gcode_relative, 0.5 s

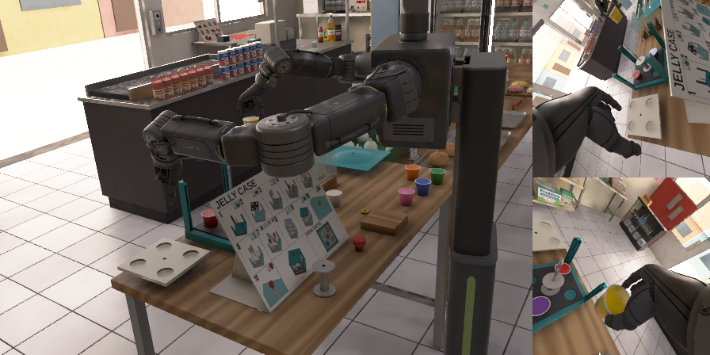R 561 -167 331, 0 -1 -100, 99 17 0, 30, tips 13 10 104, 13 68 105, 5 38 53, -8 35 47, -18 35 42. L 555 336 296, 15 7 -99, -43 90 0, 43, tips 13 -1 105, 13 -77 106, 5 -37 62, -9 -34 56, -18 -32 50. Base. Camera -82 1285 763, 36 -86 -37, -93 -36 -8

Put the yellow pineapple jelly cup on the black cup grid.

T1 G91 G1 X-6.3 Y115.1 Z-1.1 A0.0 B-0.2 C13.1 S14.8
T2 G91 G1 X0.0 Y0.4 Z-0.1 A0.0 B0.0 C0.0 S43.2
